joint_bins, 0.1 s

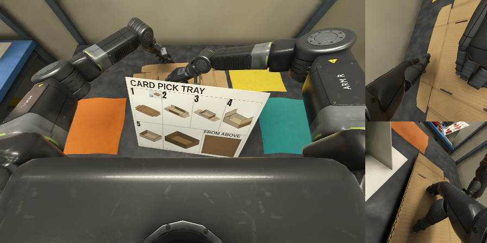R joints 84 21 -113 84 97 -27 -24, 477 20 16, 8 0 -100, 19 98 2, 96, tips 15 -12 123, 21 106 124, 4 105 126, -12 107 122, -28 104 102. L joints 69 23 -73 65 61 -64 1, 601 124 44, -9 23 -97, -77 60 21, 0, tips 65 -96 79, 23 -81 106, 5 -86 113, -13 -80 107, -32 -72 93. Torso joints 327. Base. Head 0 66. Camera 58 0 574, 39 0 -92, 0 -100 0

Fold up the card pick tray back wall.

129 129 128 129 128 128 129 254 128 128 128 128 128 128 128 129 127 128 128 128 128 128 128 128 128 128 128 128 128 129 0 128 128 128 128 128 128 128 128 128 128 128 128 128 129 128 128 128 128 128 128 128
